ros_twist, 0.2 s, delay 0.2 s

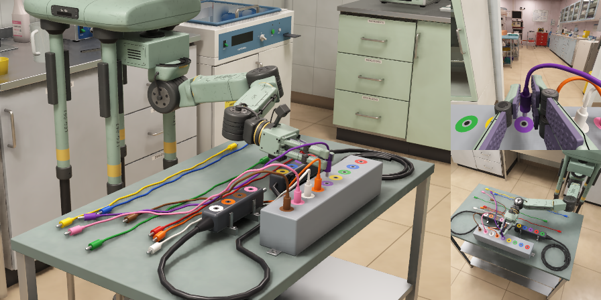R 958 -341 997, 99 -3 -12, -2 -100 4, 14. Base. Camera 1705 -1760 1576, -55 77 -33, 81 59 1

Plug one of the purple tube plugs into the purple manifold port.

twist: {linear: {x: -0.001, y: 0.001, z: -0.040}, angular: {x: -0.01, y: 0.03, z: 0.00}}
gripper: {position: 0.000}
cmd_vel: {linear: {x: 0.000, y: 0.000}, angular: {z: 0.00}}
